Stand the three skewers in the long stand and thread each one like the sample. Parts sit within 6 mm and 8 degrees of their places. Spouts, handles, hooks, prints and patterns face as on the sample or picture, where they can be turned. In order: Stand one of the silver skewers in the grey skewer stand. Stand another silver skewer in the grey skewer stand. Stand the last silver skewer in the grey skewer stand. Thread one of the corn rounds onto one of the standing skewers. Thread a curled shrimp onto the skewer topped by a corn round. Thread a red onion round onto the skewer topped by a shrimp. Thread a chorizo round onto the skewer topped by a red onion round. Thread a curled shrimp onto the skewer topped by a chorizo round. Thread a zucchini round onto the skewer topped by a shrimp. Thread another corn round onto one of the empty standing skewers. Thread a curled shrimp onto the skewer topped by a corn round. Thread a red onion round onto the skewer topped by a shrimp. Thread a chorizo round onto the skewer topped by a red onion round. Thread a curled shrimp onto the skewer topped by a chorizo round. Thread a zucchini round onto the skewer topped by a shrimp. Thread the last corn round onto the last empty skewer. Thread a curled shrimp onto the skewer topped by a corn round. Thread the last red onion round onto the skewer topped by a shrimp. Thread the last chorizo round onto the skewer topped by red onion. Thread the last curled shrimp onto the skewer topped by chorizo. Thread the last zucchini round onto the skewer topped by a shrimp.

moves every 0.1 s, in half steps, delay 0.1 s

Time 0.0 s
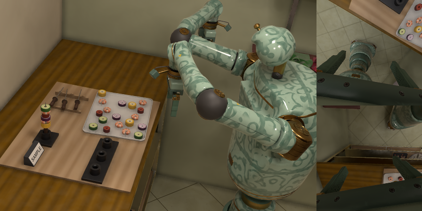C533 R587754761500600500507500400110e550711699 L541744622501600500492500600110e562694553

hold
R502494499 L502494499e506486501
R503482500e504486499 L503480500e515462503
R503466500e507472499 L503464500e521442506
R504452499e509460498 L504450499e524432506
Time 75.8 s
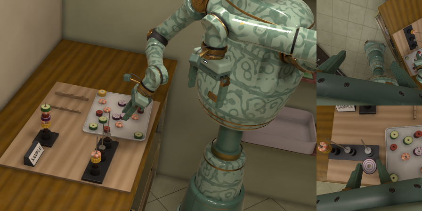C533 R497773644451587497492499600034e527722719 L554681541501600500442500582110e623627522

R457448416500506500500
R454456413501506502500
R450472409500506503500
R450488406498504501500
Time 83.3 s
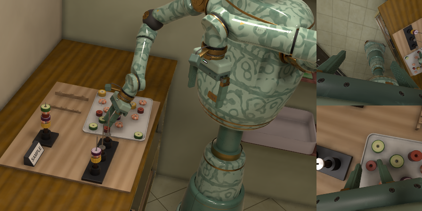C533 R481803672453587484467499594038e521708733 L554681541501600500442500582110e623627522

R500530500
R498536501
R500532500
R501522502500500500497
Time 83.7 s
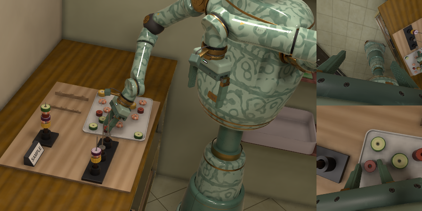C533 R481810672453587484467499594038e522711730 L554681541501600500442500582110e623627522

R501512502
R501504502500500500497
hold
R500500500500500500497
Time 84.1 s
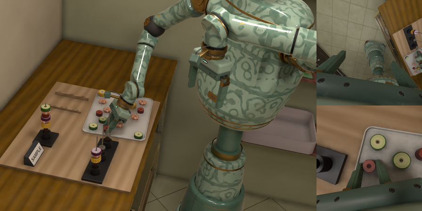C533 R481812672453587484467500594032e523713729 L554681541501600500442500582110e623627522

hold
R500500500500500500497
hold
R500498500500500500497
R500498500500500500497
R500500500500500500497
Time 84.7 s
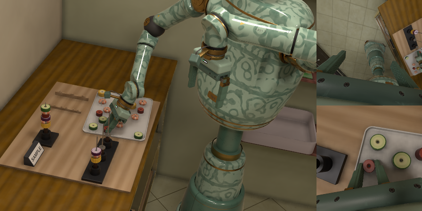C533 R481812672453587484467500594027e522713729 L554681541501600500442500582110e623627522

R500500500500500500497
R500496500500500500497
R500482500500500500497
R500464500500500500497
R501438494500500500497
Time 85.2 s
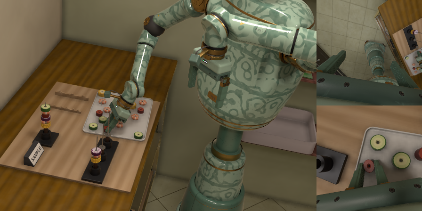C533 R481811672453587484467499594025e522712729 L554681541501600500442500582110e623627522

R500414487500502500497
R498402478500504500497
R497398474500504500497
R497396471500506500500
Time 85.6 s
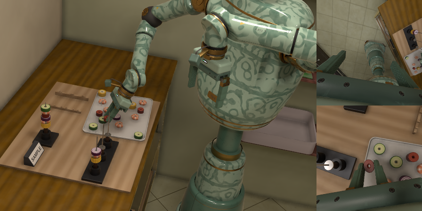C533 R481794670453587485468499595024e519704735 L554681541501600500442500582110e623627522

R497396469500506500497
R496400464500506500500
R495404457502506499500
R494420440502506499497
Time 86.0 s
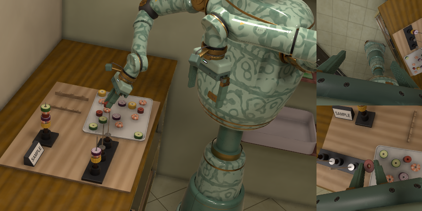C533 R480773663452587487472499596023e515697736 L554681541501600500442500582110e623627522

R493442420500506500500
R492470403500506500500
R491492396500506500500
R494506393
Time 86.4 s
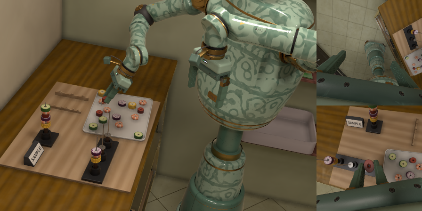C533 R479760648452587489476499597023e510703724 L554681541501600500442500582110e623627522

R494510396498504501500
R494510396498506501500
R494512396500506500500
R492512397500504500500
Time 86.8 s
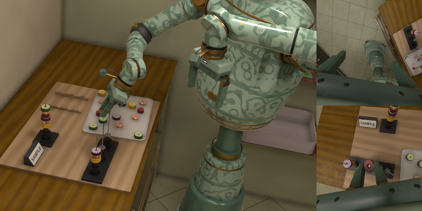C533 R477762625452587491480499598023e509713701 L554681541501600500442500582110e623627522

R495510403498504501500
R495508426498504501500
R497506450
R499502477
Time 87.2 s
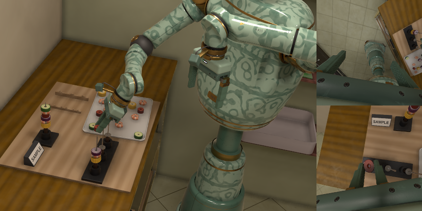C533 R475765605452587493484499599023e510715680 L554681541501600500442500582110e623627522

R501500494
hold
hold
hold
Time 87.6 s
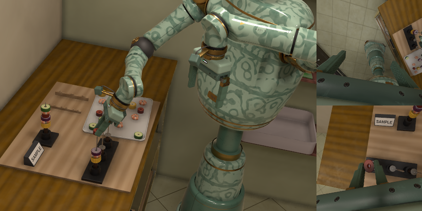C533 R475765602452587493484499599023e510715677 L554681541501600500442500582110e623627522

hold
hold
R500500503
hold
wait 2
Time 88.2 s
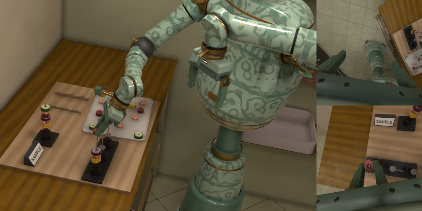C533 R475765602452587492484499599023e510715678 L554681541501600500442500582110e623627522

R503508500
R503518500501500502500
R503524500
R501528502
R501538502
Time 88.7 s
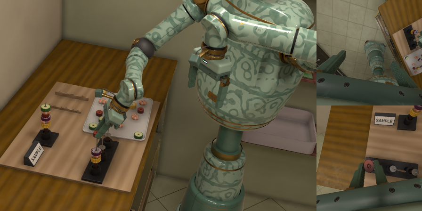C533 R475769602451587493484499599023e511716677 L554681541501600500442500582110e623627522

R501550502
R503560503
R501560502
R501552502499500498497
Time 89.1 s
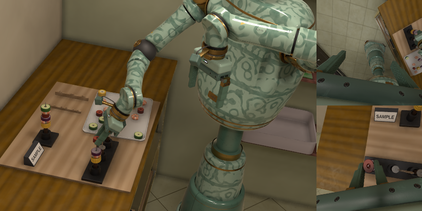C533 R475777602450587493484499599023e513717676 L554681541501600500442500582110e623627522

R501540502499500498497
R501526504
hold
hold
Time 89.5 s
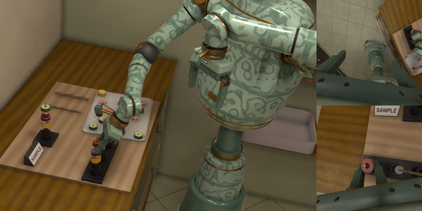C533 R475784602451587492484500599022e515719675 L554681541501600500442500582110e623627522

R500510503
R500510503502502499497
hold
R500510503502500499500
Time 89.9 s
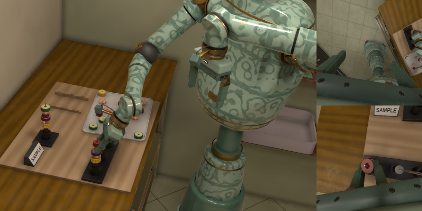C533 R475784602450587493484499599022e515719675 L554681541501600500442500582110e623627522

hold
hold
R500506503
R500502503502500499526
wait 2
